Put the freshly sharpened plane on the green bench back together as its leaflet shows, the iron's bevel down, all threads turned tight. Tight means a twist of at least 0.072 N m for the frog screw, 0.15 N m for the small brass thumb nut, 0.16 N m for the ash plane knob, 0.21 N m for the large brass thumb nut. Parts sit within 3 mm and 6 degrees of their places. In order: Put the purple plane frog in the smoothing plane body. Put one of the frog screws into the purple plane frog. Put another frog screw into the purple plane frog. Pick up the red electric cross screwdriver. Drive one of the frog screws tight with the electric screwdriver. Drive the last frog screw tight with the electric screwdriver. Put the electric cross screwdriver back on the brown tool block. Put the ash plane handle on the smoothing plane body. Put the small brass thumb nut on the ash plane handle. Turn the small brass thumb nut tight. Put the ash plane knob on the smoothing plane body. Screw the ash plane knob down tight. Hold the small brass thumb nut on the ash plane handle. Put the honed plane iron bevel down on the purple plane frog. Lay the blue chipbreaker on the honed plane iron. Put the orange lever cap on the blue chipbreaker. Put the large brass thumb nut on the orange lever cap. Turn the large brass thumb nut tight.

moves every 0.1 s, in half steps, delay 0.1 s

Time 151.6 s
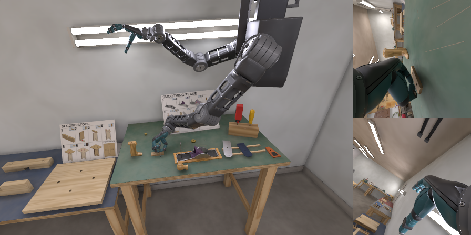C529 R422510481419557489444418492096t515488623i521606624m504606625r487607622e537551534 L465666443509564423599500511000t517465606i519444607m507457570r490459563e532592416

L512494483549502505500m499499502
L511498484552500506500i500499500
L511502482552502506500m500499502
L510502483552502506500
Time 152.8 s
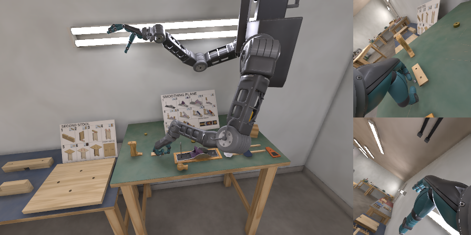C529 R422510481419557489444418492096t515488623i521606624m504606625r487607622e537551534 L469667437499600498600501509010t517470607i518435608m506456574r490460566e549594369

hold
hold
hold
L493504500
L486508501
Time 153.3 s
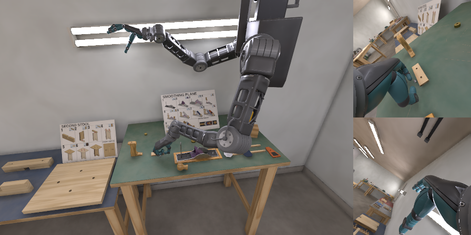C529 R422510481419557489444418492096t515488623i521606624m504606625r487607622e537551534 L469668437499600499600501509010t517470607i518435608m506456574r490460566e549594368

L481510502501500502500
L481508502
L486508501
L490510500500498500500
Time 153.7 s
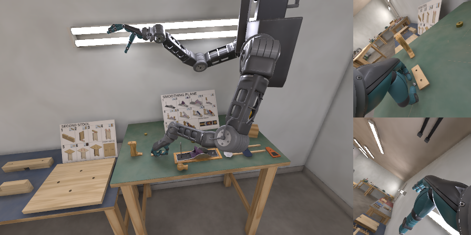C529 R422510481419557489444418492096t515488623i521606624m504606625r487607622e537551534 L466669437498600499600502509010t517470607i518435608m506456574r490460566e547595370

L496510501
L498510501
L500508500
L500508497
